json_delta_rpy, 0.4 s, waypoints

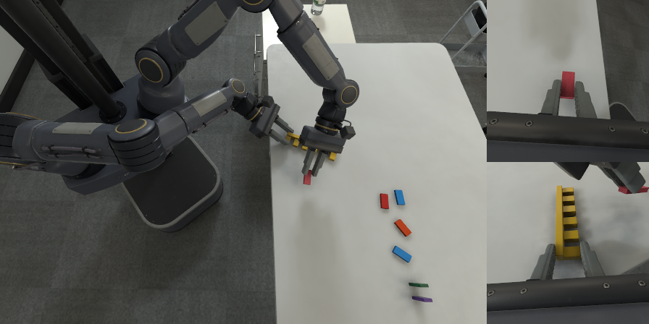R 411 394 18, 75 39 -53, 46 -89 0, 35. L 546 350 51, 37 -63 -68, -67 -69 27, 19. Camera 622 58 688, -32 23 -92, 63 78 -2

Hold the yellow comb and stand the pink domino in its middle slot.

{"right": {"position": {"x": -0.2, "y": 0.2, "z": -1.0}, "rotation": {"roll": 0.1, "pitch": 0.1, "yaw": 0.0}, "grip": 0.28}, "left": {"position": {"x": -14.7, "y": 23.4, "z": 29.7}, "rotation": {"roll": 2.8, "pitch": 24.6, "yaw": 9.8}, "grip": 0.14}}
